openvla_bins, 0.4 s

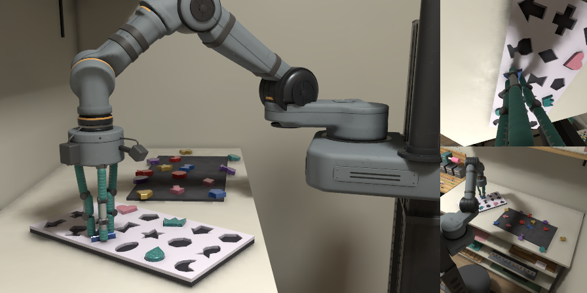R -231 161 899, 0 98 21, -41 -19 89, 26. Base. Camera 1197, 0 -98 -20

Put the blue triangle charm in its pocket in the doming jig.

128 130 128 128 128 130 71 128 128 128
